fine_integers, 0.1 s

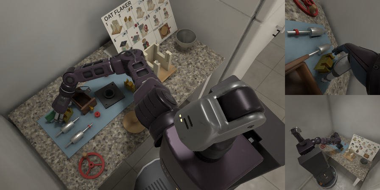R 305 -523 58, 14 -21 -97, 82 57 0, 81, tips 12 -7 104, 20 86 105, 5 86 105, -8 34 56, -18 32 50. Base. Camera 251 47 1001, -27 -42 -87, -84 54 0
30463,-52260,5825,13526,25753,-1740,8060,1238,-746,10379,1988,8626,10504,530,8615,10545,-823,3357,5583,-1793,3239,5015,0,0,0

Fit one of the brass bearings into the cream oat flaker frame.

30459,-52158,4769,13525,25740,-1750,8060,1243,-757,10376,1985,8645,10498,526,8635,10543,-826,3367,5613,-1775,3231,5009,-3,2,2
